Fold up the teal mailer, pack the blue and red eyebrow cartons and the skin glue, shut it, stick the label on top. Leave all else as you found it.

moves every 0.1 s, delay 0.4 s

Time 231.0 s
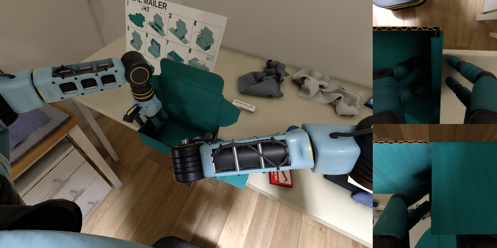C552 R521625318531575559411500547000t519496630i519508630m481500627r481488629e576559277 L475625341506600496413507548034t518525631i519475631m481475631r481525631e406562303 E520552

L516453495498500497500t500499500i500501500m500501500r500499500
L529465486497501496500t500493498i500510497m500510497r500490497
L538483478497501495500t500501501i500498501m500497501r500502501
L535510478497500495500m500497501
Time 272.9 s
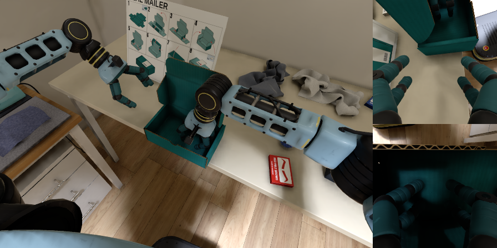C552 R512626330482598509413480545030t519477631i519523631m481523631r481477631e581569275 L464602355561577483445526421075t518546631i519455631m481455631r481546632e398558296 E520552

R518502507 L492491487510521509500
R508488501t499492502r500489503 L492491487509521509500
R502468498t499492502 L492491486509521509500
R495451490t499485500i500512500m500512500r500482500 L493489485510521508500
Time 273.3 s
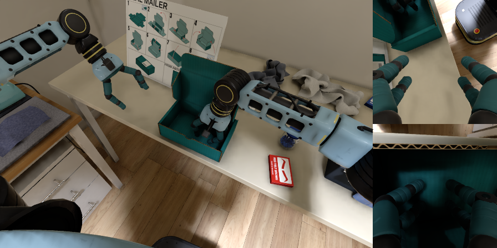C552 R522626335482598509413479545030t519478631i519523631m481523631r481478631e585567274 L459600351549585479425528440075t518546631i519454631m481454631r481546632e397556295 E520552

R488445477t500482498i500523500m500523500r500482498 L493488484510521508500
R489452464t500486498r500487498e515479496 L494488484510521508500
R498463454t500494499r500494499 L495489484510521509500
R516476451499499499500r500499499 L497489485510521509500
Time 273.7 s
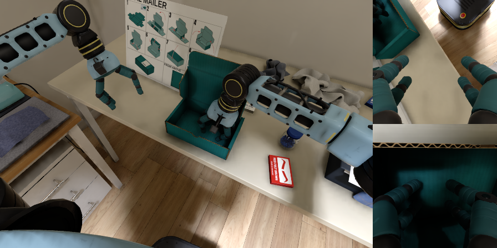C552 R525620335481598509413479545038t518469633i519524631m481524631r481468633e587564272 L456597346534592479411525463075t518546631i519454631m481454631r481546632e396554293 E520552

R534488453498497497500 L498489484509521509500
R548495459497494496500 L498488484509521508500
R555500463496492494500 L498488485510521508500
R559502468496491493500 L497488485510521508500
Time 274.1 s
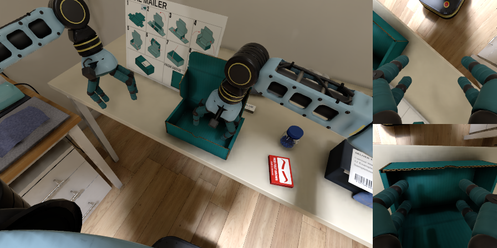C552 R522605324481598511413479545075t518454631i519545631m481545631r481454632e595559270 L453594342521596484402519489075t518546631i519454631m481454631r481546632e395553291 E520552

R561504472496490492500e535494465 L497488484510520509500
R562506477496490492500 L497490486508517507500
R563510481496490492500
R560518486496491493500
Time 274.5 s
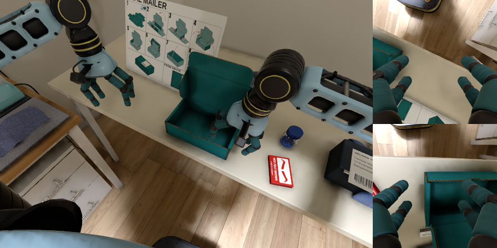C552 R537603310486599508410484539076t518454631i519546631m481546631r481454631e608558259 L452590337508599492402509516075t518546631i519454631m481454631r481546632e393552290 E520552

R555530493497491493500 L500500499500501501500
R543531498497493493500 L501500499
R526522499498495495500
hold
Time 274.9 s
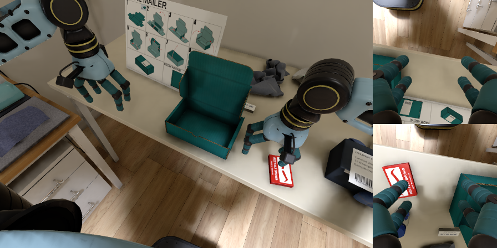C552 R558605303493600503405493529076t518454631i519546631m481546631r481454631e618557248 L451586334500600500406500533075t518546631i519454631m481454631r481546632e392551289 E520552

hold
hold
hold
hold
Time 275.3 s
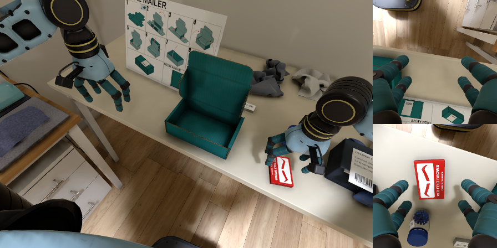C552 R571614302499600500402499522076t518454631i519546631m481546631r481454631e620559243 L451586334500600500406500534075t518546631i519454631m481454631r481546632e392551289 E520552

hold
hold
R501499498 L500499498
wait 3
R501516498500499500500
R502530498
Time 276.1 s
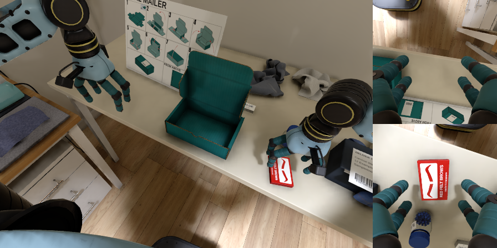C552 R572614302500600500402500521076t518454631i519546631m481546631r481454631e621559243 L451586333500600500406500534075t518546631i519454631m481454631r481546632e392551289 E520552

R502536498500498500500
R501530498
R500521498
R500514499501500500500
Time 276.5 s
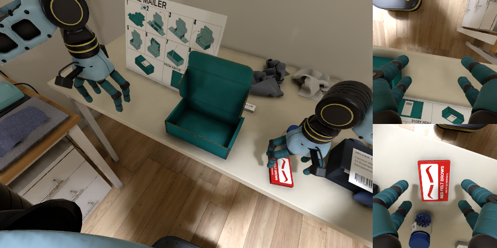C552 R572618302500600500402500521076t518454631i519546631m481546631r481454631e621561243 L451586333500600500406500534075t518546631i519454631m481454631r481546632e392551289 E520552

R500507499
hold
hold
Rt500505500i500494500m500495500r500506500
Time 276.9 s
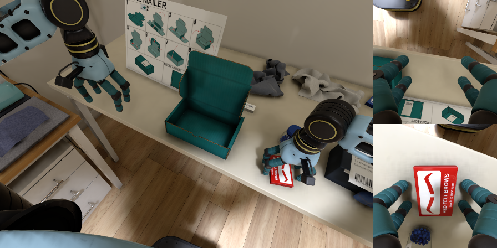C552 R572627302500600500402500519076t518454631i519546631m481546631r481454631e620564242 L451586333500600500406500534075t518546631i519454631m481454631r481546632e392551289 E520552

Rt500511500i500488500m500489500r500512500
Rt500512500i500488500m500489500r500512500
Rt500502500i500497500m500497500r500503500
Rt500505499i500491499m500491499r500509499
Rt500509499i500484498m500485498r500515498
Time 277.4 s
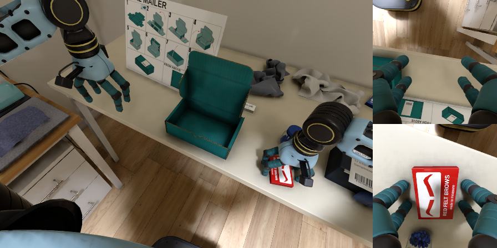C552 R572628302500600500402500520071t518456631i519543631m481544631r481457631e620564242 L451586333500600500406500534075t518546631i519454631m481454631r481546632e392551289 E520552

Rt500511498i500482497m500483497r500517497
hold
Rm500485498
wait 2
R500478499e501489501
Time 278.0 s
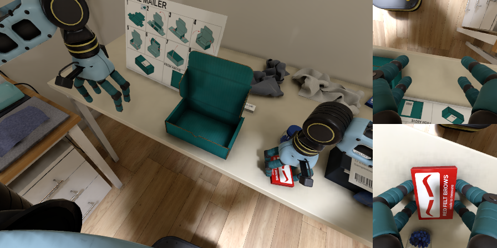C552 R572628302500600500402500520054t518465630i519535631m481536631r481465631e620564242 L451586333500600500406500534075t518546631i519454631m481454631r481546632e392551289 E520552

R500456499500501500500e503481500
R496438499500503500500e502475503
R488437499500506500500
R470451499500508500500
R452469500500508500500
R439486503499508500500
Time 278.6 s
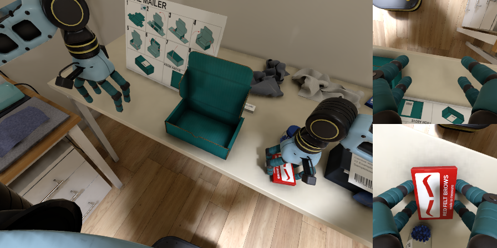C552 R572620302500600500402500520054t518465630i519535631m481536631r481465631e621560242 L451587333500600500406500534075t518546631i519454631m481454631r481546632e392551289 E520552

R435497508499508500500
R437502519500508501500e459498545
R442503529500508501500e454498543
R447503539501509501500
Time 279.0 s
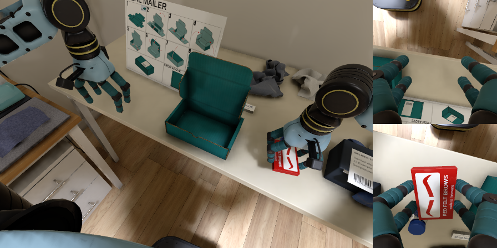C552 R562605302500600501404500529054t518465630i519535631m481536631r481465631e615556251 L451587333500600500406500534075t518546631i519454631m481454631r481546632e392551289 E520552

R451502545501509501500
R453502549501508501500
R455504549502508501500
R459514546
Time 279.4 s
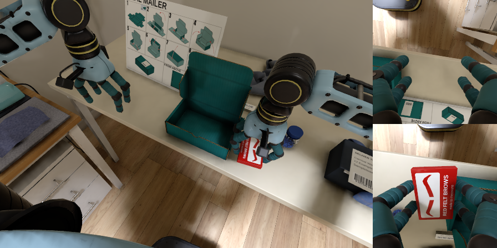C552 R541605309500600499407501538054t518465630i519535631m481536631r481465631e600556266 L451587333500600500406500534075t518546631i519454631m481454631r481546632e392551289 E520552

R466527541502503500500
R479544530
R491554519
R499548509
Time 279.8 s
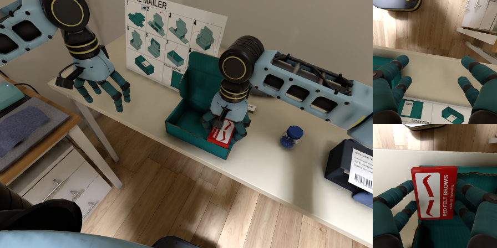C552 R525606325500600498412501547054t518465630i519535631m481536631r481465631e580556276 L451587333500600500406500534075t518546631i519454631m481454631r481546632e392551289 E520552

R502533503e495513498
R502518500e498507499
R501510499t500506499i500488498m500489498r500512498e500501499
R501505499t500502500i500496500m500496500r500504500e500501499
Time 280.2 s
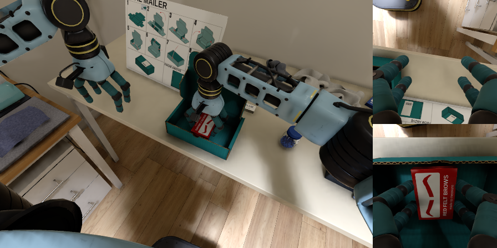C552 R518620335500600498412501548054t518465630i519535631m481536631r481465631e568563278 L451587333500600500406500534075t518546631i519454631m481454631r481546632e393551289 E520552

Rt500499500i500501500m500501500r500499500
Rt500497500i500503500m500503500r500497500
Rt500495500i500505500m500505500r500495500
Rt500494500i500507500m500506500r500493500
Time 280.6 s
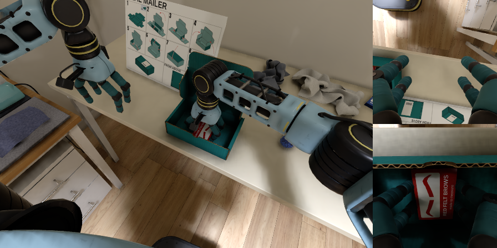C552 R518627336500600500412500548054t518464630i519535631m481536631r481465631e567564278 L451587333500600500406500534075t518546631i519454631m481454631r481546632e392551289 E520552

Rt500497500i500507500m500506500r500493500
Ri500506500m500505500r500493500
Ri500504500
Ri500503500
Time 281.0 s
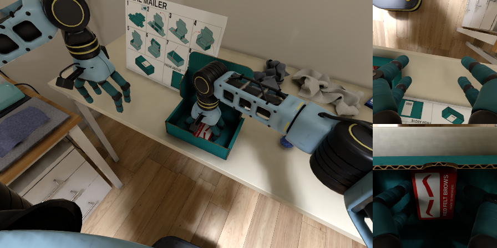C552 R518627336500600500412500548062t518460630i519538631m481539631r481462631e567564278 L451587333500600500406500534075t518546631i519454631m481454631r481546632e392551289 E520552

hold
hold
Rt501500500i500501500m500501500
Rt501500501i500500501m500500501r500500501
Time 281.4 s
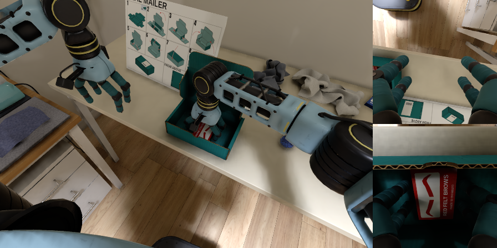C552 R518628336500600500412500548070t518458630i519544631m481544631r481456631e567564278 L451587333500600500406500534075t518546631i519454631m481454631r481546632e392551289 E520552

Ri500499500
Ri500499500m500499500r500501501
Ri500498500m500498500
Rt500505500i500494500m500494500r500506500
Rt500509499i500487499m500487499r500514499
Rt500512498i500483498m500482498r500519498 E492498
Rt500509499i500484498m500483498r500518498 E469492
Rt500514498i500483497m500483497r500516497 E436484
Ri500484498m500484498r500516498 E403475
